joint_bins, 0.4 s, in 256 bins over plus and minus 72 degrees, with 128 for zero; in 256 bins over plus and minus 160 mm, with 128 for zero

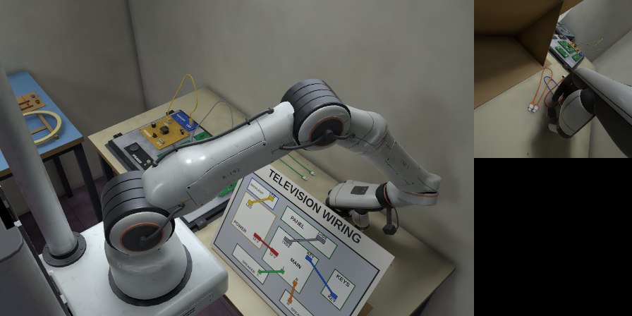R joints 22 60 77 -121 -90 59, 581 -89 15, -3 9 -100, -30 95 10, 6, tips 24 47 155, 25 86 156, 9 62 106, -14 57 94, -30 56 85. Torso joints 585. Base. Camera -111 -494 967, 47 58 -67, 78 -63 0

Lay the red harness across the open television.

128 130 128 128 129 127 10 128 128 128 128 128 128 128 128 128 128 128 128 128 128 128 128 128 128 128
